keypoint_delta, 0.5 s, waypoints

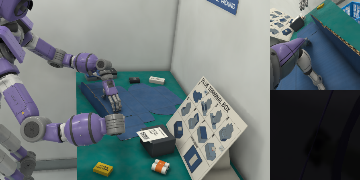R -41 763 1075, 1 97 26, 5 -26 96, 28, tips 55 104 74, 26 141 100, 4 153 102, -18 145 98. L -90 829 1451, 1 100 -1, -47 2 88, 96, tips 15 37 105, 21 -130 107, 4 -130 107, -13 -131 104. Base. Camera 1646, 3 45 89, 100 -6 0

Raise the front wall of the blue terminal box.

R506502496500501500499501500t500500500i500502497m500500500r500500500 L497508499497498502497501502t500496503i500500501m499507505r500501501 B500500500
